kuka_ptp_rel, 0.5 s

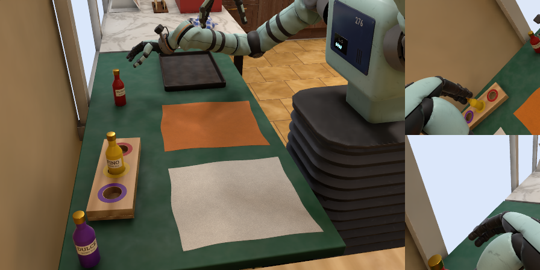R joints 31 41 -12 99 22 -81 143, 633 -369 147, 79 23 -58, 28 -96 0, 56, tips 12 5 105, 17 73 105, 3 74 105. L joints 144 36 -97 109 121 -85 125, 402 -58 353, 0 0 -100, -100 0 0, 81, tips 13 10 103, 18 -89 104, 3 -89 105. Torso joints 245. Base. Camera 596 790 604, -14 -82 -55, -99 17 0

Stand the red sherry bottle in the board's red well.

R: PTP_REL {A1 0.95, A2 -1.91, A3 -2.89, A4 -6.14, A5 -5.36, A6 5.80, A7 1.11}
R: GRIP(49.9)
R: SET_thumb({thumb_x 0.5, thumb_y 3.7, thumb_z 0.0})
R: SET_index({index_x 0.0, index_y -2.7, index_z 0.0})
R: SET_middle({middle_x 0.0, middle_y -2.6, middle_z 0.0})
L: PTP_REL {A1 -0.04, A2 -0.02, A3 0.00, A4 -0.05, A5 -0.01, A6 0.00, A7 -0.04}
